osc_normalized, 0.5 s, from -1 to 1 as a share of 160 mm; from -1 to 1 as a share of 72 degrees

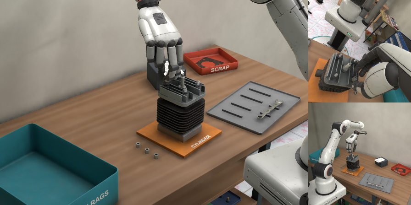R 538 225 223, 1 1 -100, -100 0 -1, 27, tips 21 50 177, 35 99 181, 11 97 182, -14 57 94, -31 55 85. Base. Camera -661 964 904, 75 -44 -49, -49 -87 2

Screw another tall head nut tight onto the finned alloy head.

[-0.073, 0.247, 0.143, -0.004, 0.002, 0.239, 0.67, 0.000, 0.000, 0.000, -0.007, -0.143, -0.019, -0.026, -0.166, -0.033, 0.000, 0.000, 0.000, 0.000, 0.000, 0.000, -0.004, -0.001, 0.000]
